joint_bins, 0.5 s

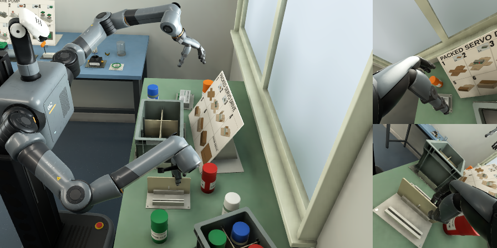R joints 51 41 -35 84 95 -88 -60, 590 -117 940, 0 0 -100, -22 98 0, 21, tips 17 28 124, 25 65 125, 6 65 125, -14 66 121. L joints 84 92 -64 87 -102 81 -134, 603 390 1173, 0 1 -100, -87 -50 0, 96, tips 17 13 122, 29 -106 123, 6 -107 125, -18 -107 121. Torso joints 649. Base. Camera 649 -1011 1894, -3 79 -61, 100 7 4

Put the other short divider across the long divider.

126 127 127 126 126 130 125 0 128 135 128 127 121 128 128 122 128 128 123 128 128 128 128 128 128 128 128 255 128 128 128 128 128 128 128 128 128 128 128 128 128 128 128 128
